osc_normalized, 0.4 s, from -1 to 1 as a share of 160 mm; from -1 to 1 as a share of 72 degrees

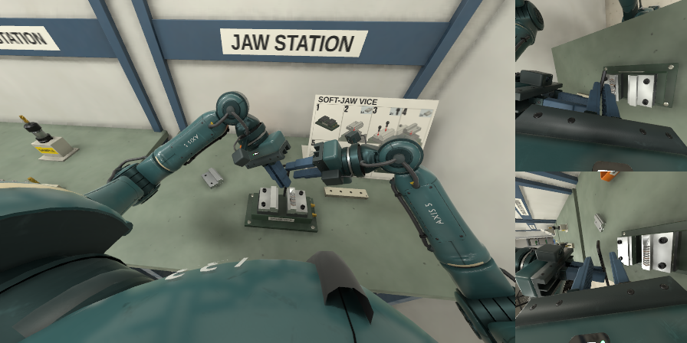R 427 45 206, 6 83 -56, 27 -55 -79, 31. L 390 63 196, -8 -61 -79, 9 78 -62, 6. Base. Head 20 46. Camera 105 28 522, 65 24 -72, 35 -94 0

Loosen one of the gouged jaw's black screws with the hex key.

[0.000, 0.076, -0.052, 0.005, 0.000, 0.004, 0.44, 0.000, 0.000, 0.000, 0.000, 0.000, 0.000, 0.99, 0.000, 0.000, 0.000, 0.000, 0.000]
